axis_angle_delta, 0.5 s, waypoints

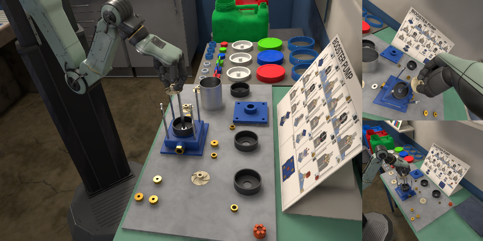R 424 265 1062, 1 -1 -100, 75 66 0, 13, tips 19 40 149, 30 71 150, 8 72 150, -13 50 73. Base. Camera 1186 -53 1548, -73 31 -61, 48 87 -13

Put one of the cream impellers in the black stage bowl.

position: -0.9 1.6 0.0; rotation: 0.53 0.42 0.74 0.5; gripper: 0.0; thumb: 0.0 0.3 -0.1; index: 0.0 -0.1 -0.1; middle: 0.0 -0.2 -0.1; ring: 0.0 0.0 -0.1
base: 0.0 0.0 0.0
